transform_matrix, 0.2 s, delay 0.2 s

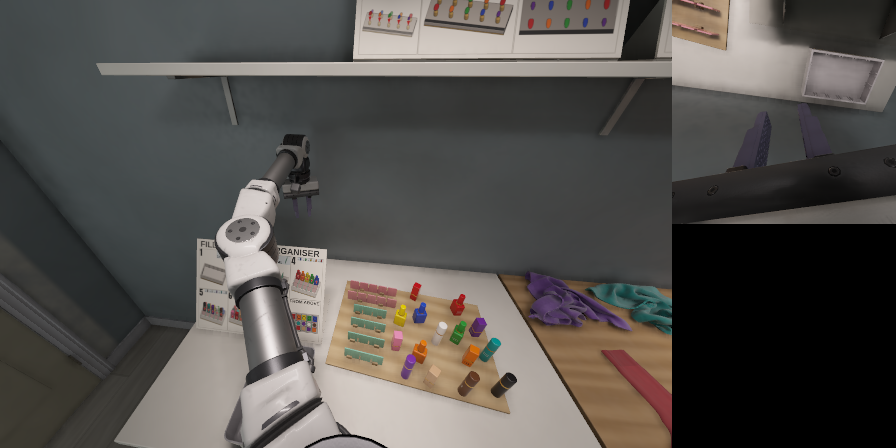R 893 187 305, 0 -1 -100, -34 94 -1, 30. Base. Camera 257 9 712, 82 8 -57, 10 -99 0
matrix: -0.942 -0.336 0.000 0.893 -0.336 0.942 -0.008 0.187 0.002 -0.008 -1.000 0.305; gripper: 0.030
base: 0.000 0.000 0.000

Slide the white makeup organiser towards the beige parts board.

matrix: -0.942 -0.334 0.001 0.894 -0.334 0.942 -0.007 0.187 0.002 -0.007 -1.000 0.304
base: 0.011 0.066 -0.001
